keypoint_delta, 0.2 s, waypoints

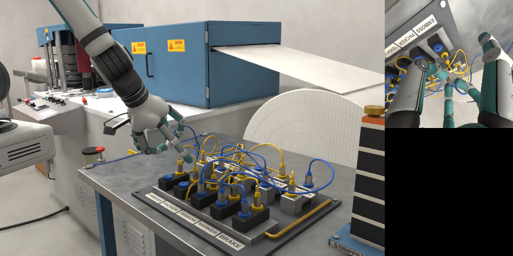R -67 247 784, 40 84 38, 55 -55 63, 20, tips 0 -17 132, 89 -29 145, 12 15 133, -11 15 133, -89 -29 145. Base. Camera 1189, -1 26 97, 100 3 0

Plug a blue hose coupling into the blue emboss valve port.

R501515500509491509491508490t500505497i501500500m492497496r508497495l500500500 B500500500
